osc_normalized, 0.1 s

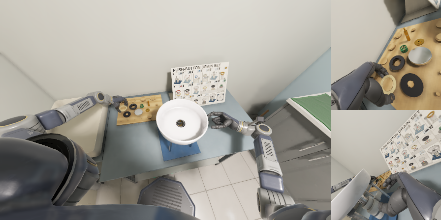R 476 -150 150, -42 90 -14, 91 42 0, 44, tips 15 17 124, 24 76 125, 6 76 125, -10 40 66, -22 39 59. L 543 448 25, 0 0 -100, -98 21 0, 52, tips 15 -14 125, 24 -81 126, 6 -81 125, -10 -40 61, -21 -40 55. Base. Head 13 52. Camera 107 18 664, 60 14 -79, 23 -97 0

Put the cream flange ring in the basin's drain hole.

[0.000, 0.000, 0.000, 0.000, 0.000, 0.000, 0.08, 0.000, 0.000, 0.000, 0.000, 0.000, 0.000, 0.000, 0.000, 0.000, 0.000, 0.000, 0.000, 0.000, 0.000, 0.000, 0.002, -0.004, 0.019, 0.000, 0.000, 0.000, 0.22, 0.000, 0.000, 0.000, 0.000, 0.000, 0.000, 0.000, 0.000, 0.000, 0.000, 0.000, 0.000, 0.000, 0.000, 0.000, 0.000, 0.000, 0.000, 0.000, 0.000]
